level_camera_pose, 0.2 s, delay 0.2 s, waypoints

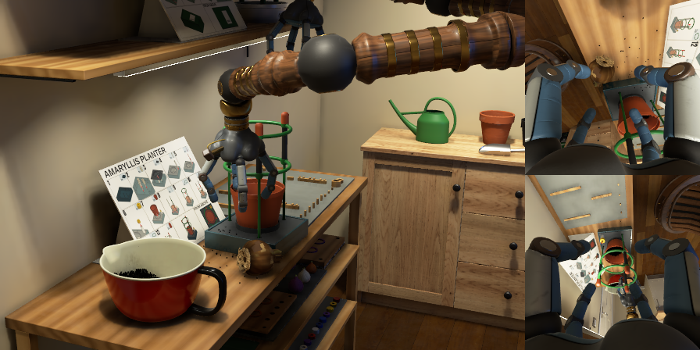R 99 278 2112, -14 97 -21, 22 -18 -96, 109, tips 0 -65 179, 64 0 179, 0 64 179, -64 0 179. L -57 554 1672, 2 99 12, -99 4 -13, 107, tips 0 64 179, 64 0 179, 0 -63 179, -64 0 179. Base. Camera 775, 0 29 96, 100 0 0
R525570778486597479522482404109t500500500i500500500m500500500r500500500 L486638668502599512401504487107t500500500i500500500m500500500r500500500 B500500500

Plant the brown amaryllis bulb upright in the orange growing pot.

R525569778486597478523482404109t500501500 L488642668503599514401504490107t500499500
